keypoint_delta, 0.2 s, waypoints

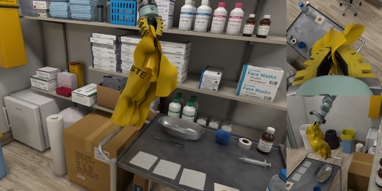R 37 65 688, 21 80 -57, -94 1 -34, 0. Camera 1348, 2 39 92, 100 -6 0

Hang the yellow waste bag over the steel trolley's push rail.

R503502498496499498505499501
